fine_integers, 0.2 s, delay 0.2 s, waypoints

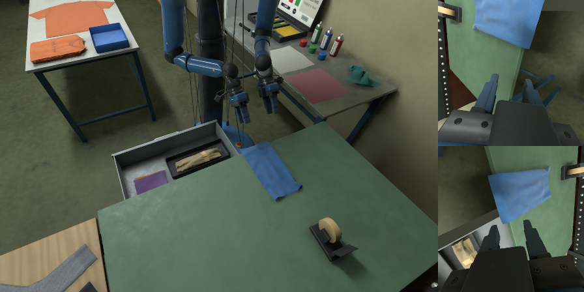R 440 -80 275, 67 4 -74, 74 -3 67, 45. L 441 71 277, 67 -4 -74, -74 -4 -67, 45. Base. Camera 1055 -505 1007, -56 27 -78, 42 91 2
44042,-7959,27523,18279,17956,7469,4491,44057,7094,27734,-18265,17871,-7440,4519,0,0,0

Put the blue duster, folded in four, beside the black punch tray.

44233,-7706,27470,18274,17967,7427,4491,44263,7301,27627,-18363,17883,-7327,4519,-979,-4203,0
